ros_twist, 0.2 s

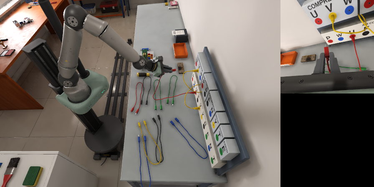R 537 371 1033, 56 62 -55, 55 -77 -32, 11. Base. Camera 809 -284 1710, -39 48 -79, 84 53 -10

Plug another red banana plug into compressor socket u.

twist: {linear: {x: 0.114, y: 0.215, z: 0.028}, angular: {x: 0.08, y: 0.08, z: -0.34}}
gripper: {position: 0.000}
cmd_vel: {linear: {x: 0.000, y: 0.000}, angular: {z: 0.00}}
